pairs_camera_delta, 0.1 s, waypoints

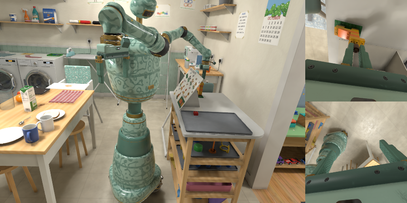R -146 -93 716, -4 93 37, -61 27 -75, 110. L 465 -221 1728, -4 93 37, -2 37 -93, 14. Base. Camera 610, 5 -93 -37

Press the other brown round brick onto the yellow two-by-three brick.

R: position x=+0 y=+1 z=-1 rotation rx=-0.1 ry=+0.0 rz=+0.1 | L: position x=-1 y=-3 z=+8 rotation rx=+0.7 ry=-0.7 rz=+0.4 grip=-14 | base forward=+0 left=+0 turn_left=+0.0
